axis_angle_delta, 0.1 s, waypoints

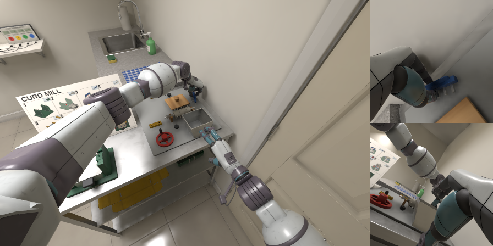R 480 -28 981, 63 44 -64, 53 36 77, 119, tips 21 -13 152, 30 129 154, 6 129 155. L 923 88 911, 19 18 -96, -51 86 6, 0, tips 19 -47 153, 23 -79 155, 9 -54 88. Base. Camera 106 12 1546, 65 11 -75, 16 -99 0

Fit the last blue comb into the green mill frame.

right position: 0.0 0.0 0.0; rotation: 0.20 0.97 -0.15 0.6; thumb: 0.0 0.0 0.0; index: 0.0 0.0 0.0; middle: 0.0 0.1 0.0
left position: -1.1 0.8 6.0; rotation: -0.87 0.48 0.13 0.2; gripper: 0.1; thumb: 0.3 -1.2 -0.4; index: 0.2 1.1 -0.3; middle: 0.0 0.0 -0.7
base: 0.0 0.0 0.0
